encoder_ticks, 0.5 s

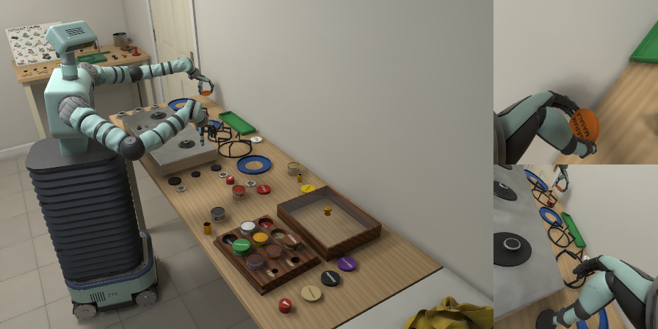R joints 55 60 -34 92 103 -78 11, 567 -242 130, 1 0 -100, 71 71 0, 69, tips 12 -2 104, 20 79 106, 6 80 105. L joints 60 53 -30 50 76 -68 27, 674 453 83, 0 0 -100, -99 -14 0, 52, tips 13 -6 105, 20 -71 105, 5 -71 105. Torso joints 255. Base. Camera 348 -1884 969, 20 84 -51, 97 -25 -4
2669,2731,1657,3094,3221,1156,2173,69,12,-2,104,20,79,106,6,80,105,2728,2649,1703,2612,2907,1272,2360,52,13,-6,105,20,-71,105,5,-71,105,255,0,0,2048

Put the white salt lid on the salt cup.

2669,2732,1657,3094,3221,1156,2173,68,13,-2,104,20,79,105,6,80,105,2730,2653,1704,2620,2911,1261,2368,37,14,-25,103,19,-61,105,5,-60,103,255,0,0,2048
